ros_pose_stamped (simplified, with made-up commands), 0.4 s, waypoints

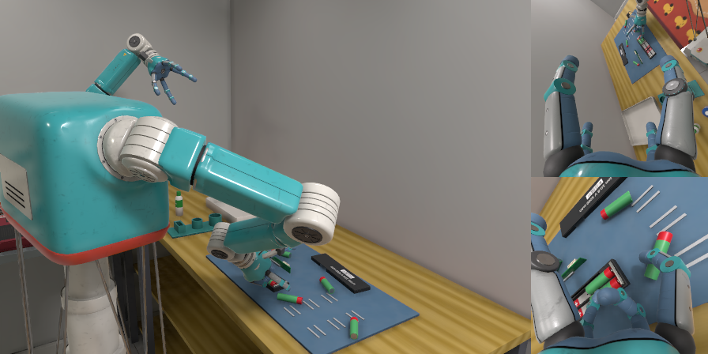R 391 -250 41, 71 -13 -70, -69 7 -72, 67, tips 0 -98 106, 43 0 123, 0 -17 79, -42 0 123. L 459 298 507, 14 -81 -57, -97 0 -25, 126, tips 0 73 123, 73 0 123, 0 -73 123, -73 0 123. Camera -359 -981 619, 67 69 -27, 72 -69 1
right_pose: {position: {x: 0.3908, y: -0.2502, z: 0.0413}, orientation: {x: -0.610, y: 0.690, z: -0.306, w: 0.241}}
right_gripper: {position: 0.0671}
right_thumb: {thumb_x: 0.0000, thumb_y: -0.0975, thumb_z: 0.1057}
right_index: {index_x: 0.0431, index_y: 0.0000, index_z: 0.1232}
right_middle: {middle_x: 0.0000, middle_y: -0.0170, middle_z: 0.0790}
right_ring: {ring_x: -0.0423, ring_y: 0.0000, ring_z: 0.1228}
left_pose: {position: {x: 0.4587, y: 0.2977, z: 0.5074}, orientation: {x: 0.585, y: -0.667, z: 0.395, w: 0.238}}
left_gripper: {position: 0.1261}
left_thumb: {thumb_x: 0.0000, thumb_y: 0.0727, thumb_z: 0.1231}
left_index: {index_x: 0.0728, index_y: 0.0000, index_z: 0.1231}
left_middle: {middle_x: 0.0000, middle_y: -0.0728, middle_z: 0.1231}
left_ring: {ring_x: -0.0728, ring_y: 0.0000, ring_z: 0.1231}

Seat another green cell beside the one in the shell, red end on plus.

right_pose: {position: {x: 0.3906, y: -0.2510, z: 0.0438}, orientation: {x: -0.612, y: 0.690, z: -0.306, w: 0.236}}
right_gripper: {position: 0.0669}
right_thumb: {thumb_x: 0.0000, thumb_y: -0.0980, thumb_z: 0.1052}
right_index: {index_x: 0.0437, index_y: 0.0000, index_z: 0.1231}
right_middle: {middle_x: 0.0000, middle_y: -0.0170, middle_z: 0.0789}
right_ring: {ring_x: -0.0463, ring_y: 0.0000, ring_z: 0.1249}
left_pose: {position: {x: 0.4595, y: 0.2974, z: 0.5072}, orientation: {x: 0.586, y: -0.667, z: 0.395, w: 0.239}}
